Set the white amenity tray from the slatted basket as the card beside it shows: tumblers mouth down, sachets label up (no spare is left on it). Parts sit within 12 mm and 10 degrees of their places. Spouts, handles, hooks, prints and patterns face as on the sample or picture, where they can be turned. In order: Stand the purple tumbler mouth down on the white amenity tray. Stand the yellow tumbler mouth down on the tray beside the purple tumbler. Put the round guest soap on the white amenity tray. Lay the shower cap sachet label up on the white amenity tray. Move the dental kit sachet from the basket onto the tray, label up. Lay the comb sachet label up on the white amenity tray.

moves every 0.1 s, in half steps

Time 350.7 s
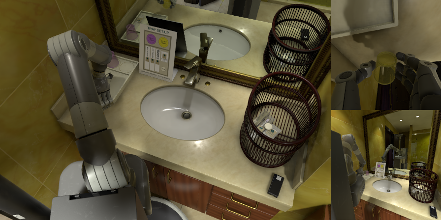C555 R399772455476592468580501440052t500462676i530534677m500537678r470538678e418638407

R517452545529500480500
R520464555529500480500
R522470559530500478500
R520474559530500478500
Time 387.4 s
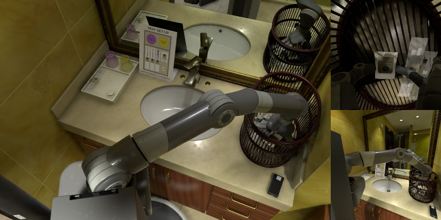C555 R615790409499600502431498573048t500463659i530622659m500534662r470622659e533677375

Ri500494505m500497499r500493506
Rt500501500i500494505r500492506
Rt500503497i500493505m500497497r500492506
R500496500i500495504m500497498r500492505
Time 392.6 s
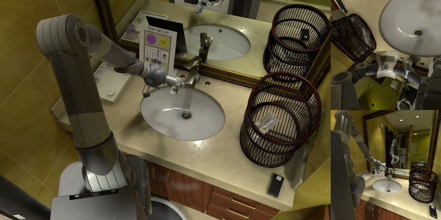C555 R499734449571569514438551560036t500468658i530622659m500528659r470622659e432608383

R409532551507490510500
R410534553505490512500
R414534554501492514500
R414534556499492518500
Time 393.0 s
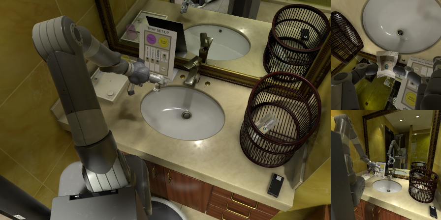C555 R479742461565573520431545557036t500468658i530622659m500528659r470622659e427612387

R416532558498492522500
R418534560494492525500
R420534564492492527500
R420536566490492529500
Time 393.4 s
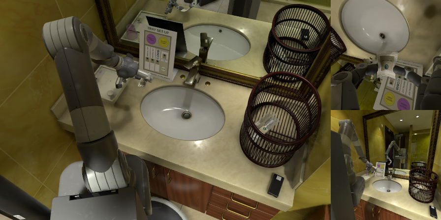C555 R460749474550584520422534551036t500468658i530622659m500528659r470622659e430618394

R425536568488494533500
R427534569488494535500
R429536569486494535500
R427536569486494535500
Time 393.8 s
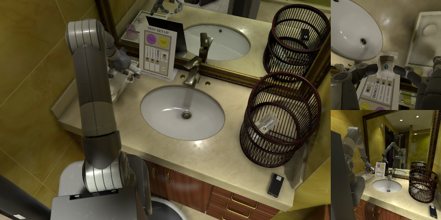C555 R443758489528595513413519545036t500468658i530622659m500528659r470622659e439629406

R427538569486494535500
R427538569486494535500
R438548561488494531500
R451560548492496525500
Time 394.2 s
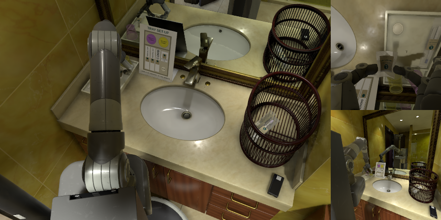C555 R426767503504600503409502540036t500468658i530622659m500528659r470622659e445649418

R472572528495498514500
R491576511
R500566502
R504546500
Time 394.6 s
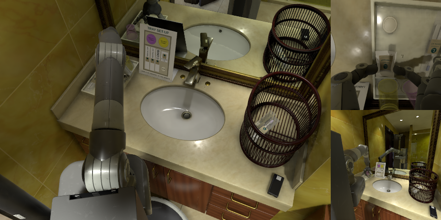C555 R422782507498600500408498539036t500468658i530622659m500528659r470622659e445665423

R504524500
R502510500
hold
hold
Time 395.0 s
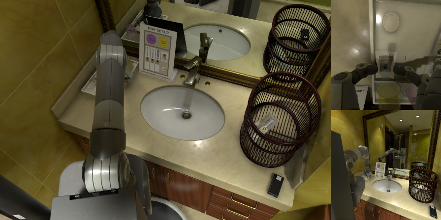C555 R422785507498600501408498540036t500469658i530622659m500528659r470622659e445667423

R500492500m500500501r500501500
R500484500t500499500i500501499m500502500r500501499
R500480500t500494506i500502498m500508506r500502499
R500480500t500490508i500503498m500511508r500501499
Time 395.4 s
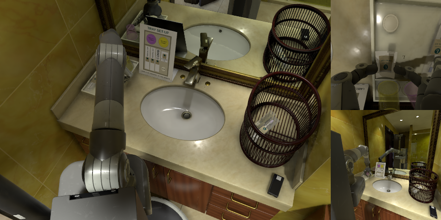C555 R422783507498600501408498539040t500467659i530622659m500531661r470621660e445665423

R500474500r500505496
R500468500t500495503r500504496
R500456500r500502498
R500452498
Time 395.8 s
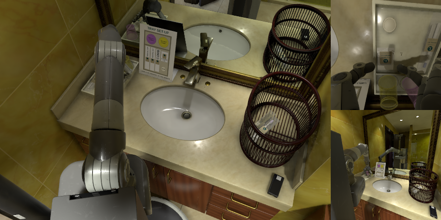C555 R422775507498600501408497539057t500459666i530625657m500539668r470625657e445660422

R500458498
R500470500
R500486500
hold
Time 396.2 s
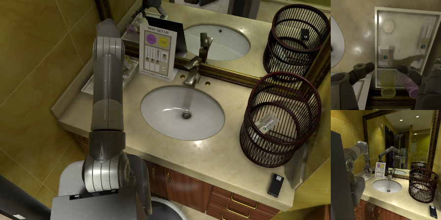C555 R422769507498600501408497540057t500459665i530625657m500539668r470625656e446656420

hold
R511494491504506498500t500502498m500496494
R523488480510514495500t500512492m500488492
R534478468513522491500t500511493
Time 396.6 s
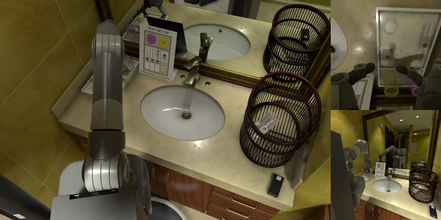C555 R425768505500600505410498544049t500462663i530625657m500534663r470625656e446650418

R541474461517526487500m500490497
R543474461519528487500t500504498m500489499
R545474459517528487500m500489500
R547474459517530487500t500502501m500495500
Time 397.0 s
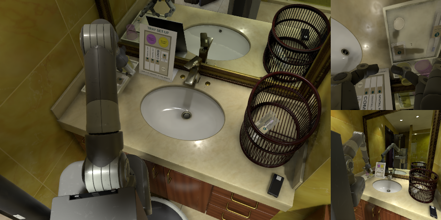C555 R434762497511598517421498562027t500471657i530625657m500521660r470625656e443633409

R545474459519530485500t500507501m500496500
R543474459519530485500t500505500
R543474459517530485500t500505500
R545474461517528485500t500504500e449470462
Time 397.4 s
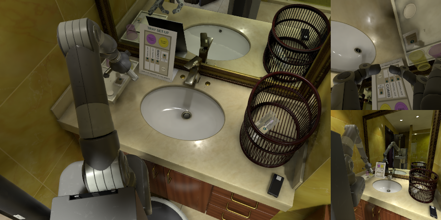C555 R445756488526593526437495578018t500476658i530625657m500517660r470625657e433623400

R545474461519528485500t500504500
R545476459519530485500t500500499m500498499r500499501
R543476459517530485500t500502498i500498502m500495498r500496503
R545476461517530485500t500501500i500499500m500499500r500499500
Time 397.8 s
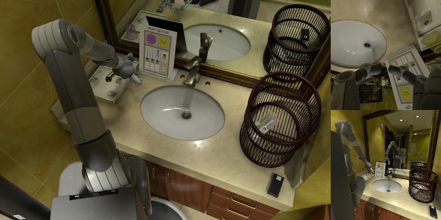C555 R455751479541585532455489589014t500478657i530624657m500515659r470624658e421618391

R547476463519530485500t500503499i500498501m500497499r500498502
R547474463519530487500t500502500i500502498m500503501r500503498
R549476462517532487500t500501500i500503497
R554478464517532487500t500501501i500503497
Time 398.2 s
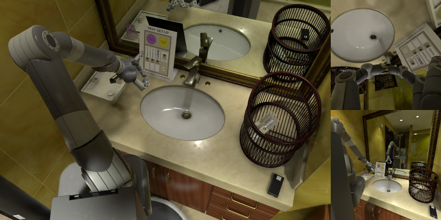C555 R466745470556576532475479595012t500480657i530620661m500516659r470625657e409619385

R556478464519532489500i500505496
R558476464520532493500i500505496
R560478464518532495500
R564480465518532495500i500503497
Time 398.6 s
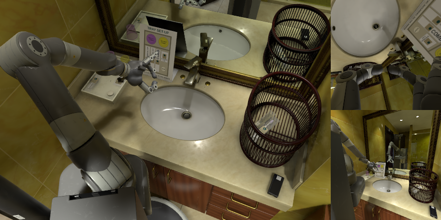C555 R479740462567569527497466594013t500481658i530623658m500517660r470625657e402621382

R564480467518532495500
R566480467518532499500i500501499
R570480467520532501500
R572480469520532501500
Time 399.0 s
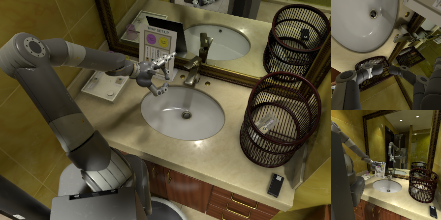C555 R494735455574565519519453586012t500481658i530625657m500517660r470625657e401622383

R570480469518532501500
R570480469518532503500
R572482469520532503500
R572480469520530503500
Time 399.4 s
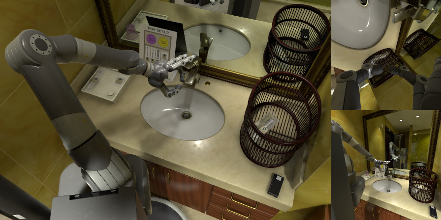C555 R510731448576564510540441571012t500481658i530625657m500517660r470625657e405622386

R570480471518530503500
R572480471518532503500
R574482473518532505500
R572484473519530507500
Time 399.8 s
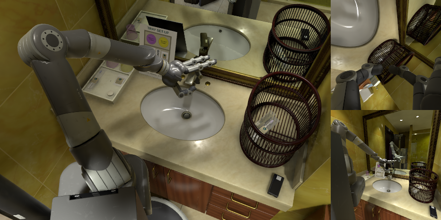C555 R526727441576565501556434550012t500481658i530625657m500517660r470625657e414620390

R570484475519530507500e563482510
R569484477517532507500
R569486479517532509500
R569488481517532511500
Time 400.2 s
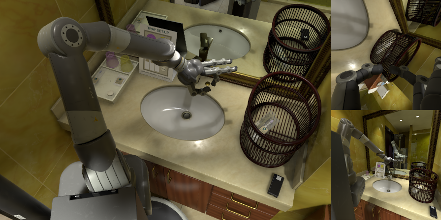C555 R541723436571570492569432525012t500481658i530625657m500517660r470625657e428617392

R569488481517530513500
R569490483515530515500
R567492485515530515500
R565492489515528517500
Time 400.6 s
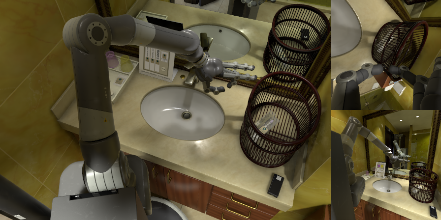C555 R556722432560578485579439500012t500481658i530625657m500517660r470625657e446615393

R563492489515528517500
R565494489515528517500
R565496489515528519500
R565496489515530519500
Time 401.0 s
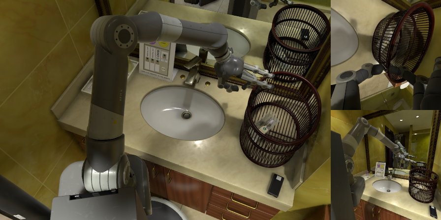C555 R570721429546587483584451475012t500481658i530625657m500517660r470625657e464617394

R565494489515530519500
R563494489515528517500
R563496489515528517500
R563496489515528519500
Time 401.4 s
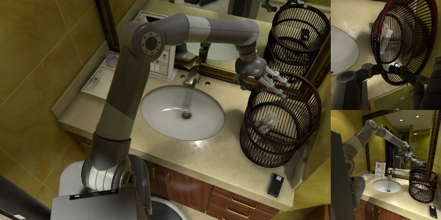C555 R584720427529594484581467452012t500481658i530625657m500517660r470625657e481623393

R565494487515528519500
R567496487515528517500
R565496487515528517500
R561496488515528517500
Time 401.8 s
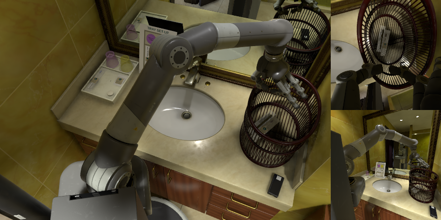C555 R598719425513599490572484432012t500481658i530625657m500517660r470625657e501633391

R557496490513526515500
R546498493511520511500
R530500494509514507500
R514498497
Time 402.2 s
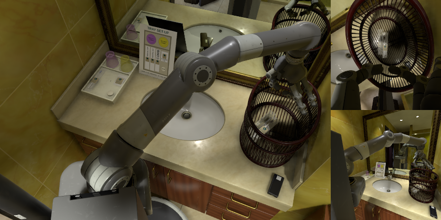C555 R607719423502600497560496420012t500481658i530625657m500517660r470625657e515645385

hold
R500500500500500500500
hold
hold
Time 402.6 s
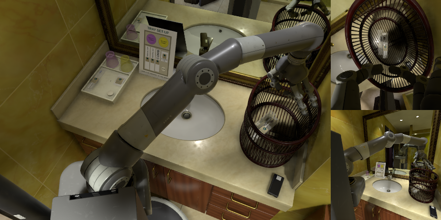C555 R608718423502600498560497420012t500481658i530625657m500517660r470625657e517646385

R498520500
R498544502
R498572502
R500588502
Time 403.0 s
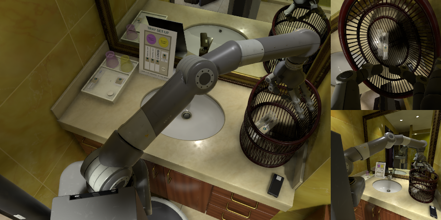C555 R608728423502600498560497420012t500481658i530625657m500517660r470625657e516648386

R500596500
R500598500
R498598502
R498596504
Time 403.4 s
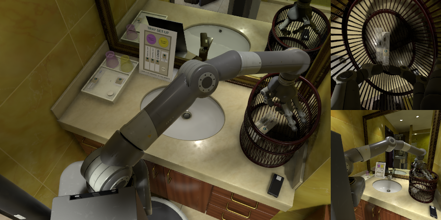C555 R608749423501600497560497420012t500481658i530625657m500517660r470625657e518656389

R496596502
R496594502
R498588502
R498580504
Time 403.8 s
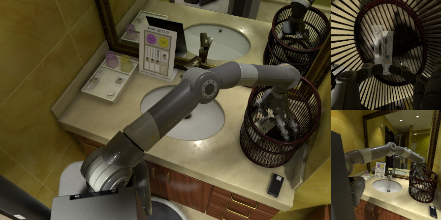C555 R607770424501600497560497420012t500481658i530625657m500517660r470625657e521667390

R496562504
R498542504
R500520500
hold
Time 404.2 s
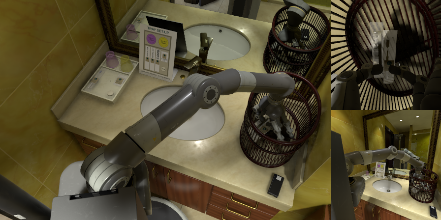C555 R607780425501600497560497420012t500481658i530625657m500517660r470625657e522673391

R498498500
hold
R500500498
R503500488
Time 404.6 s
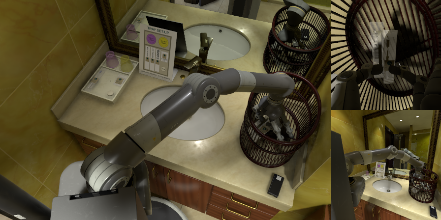C555 R607780425502600498560497420012t500481658i530625657m500517660r470625657e522673391

R504500478
R503500484
hold
hold
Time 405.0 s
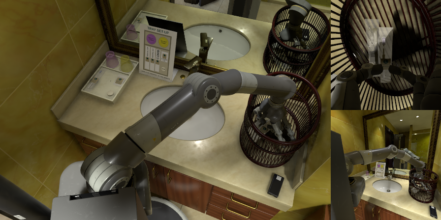C555 R607780422502600498560497420012t500481658i530625657m500517660r470625657e522671390

R500516498
R502534494
R502538496
R502530498
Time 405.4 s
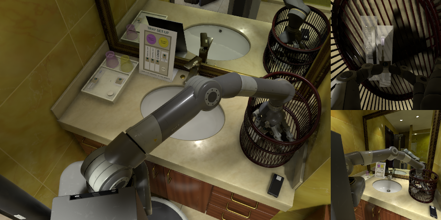C555 R607786421501600498560497420012t500481658i530625657m500517660r470625657e523675390

R500516496502508500500
R498506494500516500500
R499500492500520500500
R499502492500522500500
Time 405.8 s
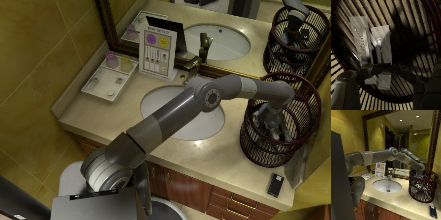C555 R607788420501600498552497415012t500481658i530625657m500517660r470625657e523676390

R499500490500524500500
R497500492500526500500
R497502492500526500500
R499502490500524500500t500499500
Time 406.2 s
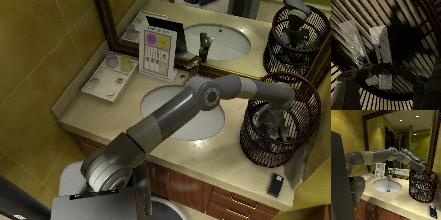C555 R607788418501600498534498406012t500481658i530625657m500517660r470625657e523676390

R499500490500524500500
R499500492500526500500
R497502492500524500500
R497502492500522500500
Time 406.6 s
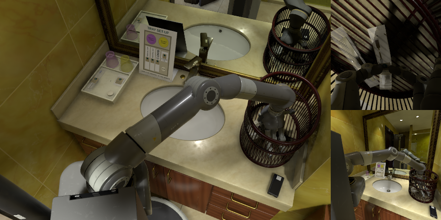C555 R607788416500600498516498401013t500480658i530625657m500517660r470625657e522675391

R500500494500520500500
R500500494500514500500
R500492496t500501500
R500482498t500496500m500505500
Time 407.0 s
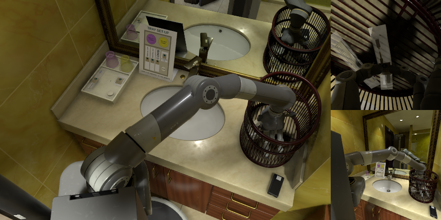C555 R607788415500600498505498400013t500480658i530625657m500517660r470625657e522675391

R500474500498496500500t500487501m500513500
R500472500498492500500t500483501m500517500
R502478500500484500500t500486501
R500490500500476500500
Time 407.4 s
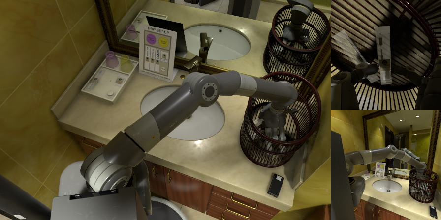C555 R607782415500600497512497401042t500467659i530625657m500532660r470625657e521671391

R502496500500478500500
R500496500500484500500
R500498500500490500500t500500499
hold
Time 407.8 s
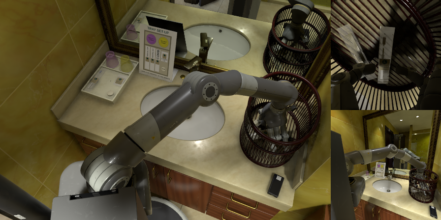C555 R607782415501600497525497403048t500463659i530625657m500535660r470625657e521670390

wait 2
Rt500502500m500497500
Ri500499501m500497499r500499501
Ri500500499m500498500r500499500
Rt500501499i500499501m500497499r500499501
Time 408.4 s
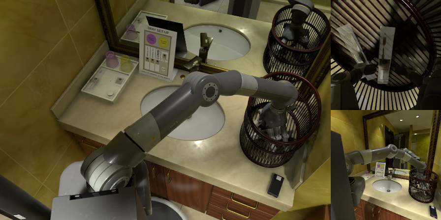C555 R607782415501600497525497403044t500465658i530624657m500532659r470623659e521670390

Rt500501500i500501499m500500501r500501499
Rr500504496
Rr500502498
Rr500503497
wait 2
R500518504500504500500
R501534508500506500500
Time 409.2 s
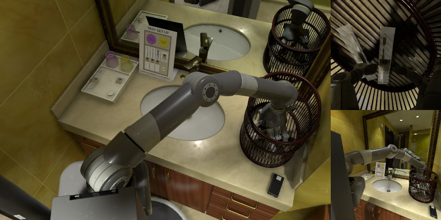C555 R607783415501600497524497403043t500466658i530625657m500532660r470623659e522671390

R500540506500506500500
R500532502
R498516500
R500504500
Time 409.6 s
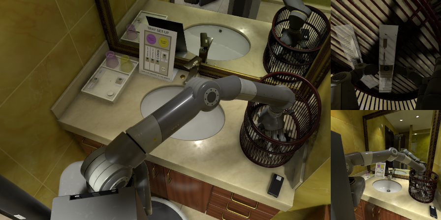C555 R607790416501600497521497402043t500466658i530625657m500532660r470623659e523677390

hold
Rt500505501m500496500r500502498
Rt500506500m500495500
Rm500495500
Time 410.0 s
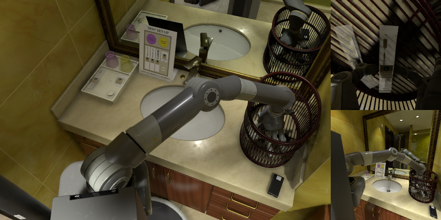C555 R607790416501600497521497402037t500469658i530625657m500529660r470622660e523677390

Rt500504500m500495500
Rt500503500m500496500
hold
Rt500500499i500498502m500497499r500502498
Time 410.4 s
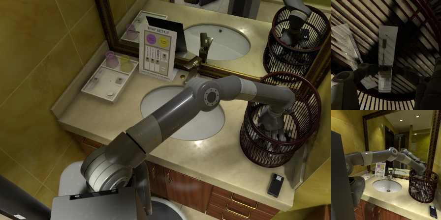C555 R607790416501600497521497402030t500472658i530625657m500525660r470622660e523677390

Rt500501499i500493506m500496498r500499501
Ri500493506m500496498r500497502
Ri500492506m500496499r500497503
Ri500492506r500497502
